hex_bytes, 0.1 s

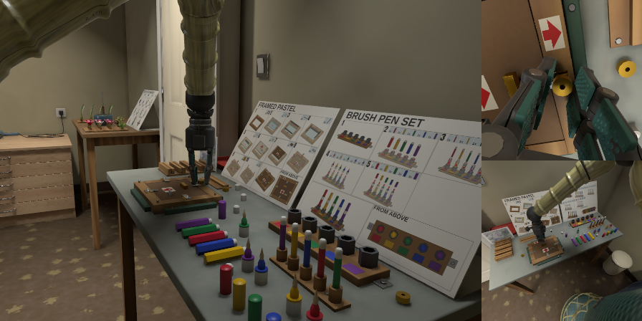R -113 271 1047, 0 100 0, 100 0 -1, 24. Camera 1124, 0 21 98, 100 -2 0

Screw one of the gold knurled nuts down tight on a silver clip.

7FD8048078057F453AC96
